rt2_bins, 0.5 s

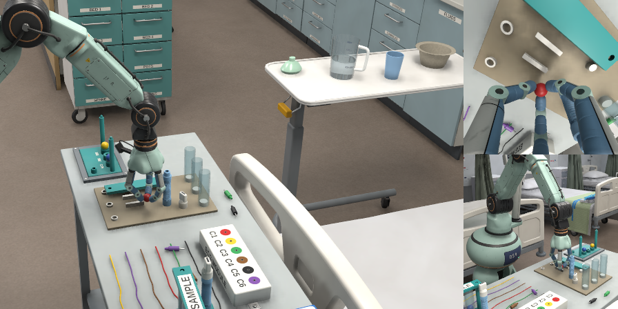R 461 -137 52, 1 0 -100, 100 -6 1, 18, tips 0 -17 146, 15 8 146, -15 8 146. Base. Camera -128 -1489 1018, 46 74 -49, 86 -51 5

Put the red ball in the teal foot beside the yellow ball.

0 128 191 185 129 128 120 250 128 128 128 128 128 128 128 128 128 128 128 128
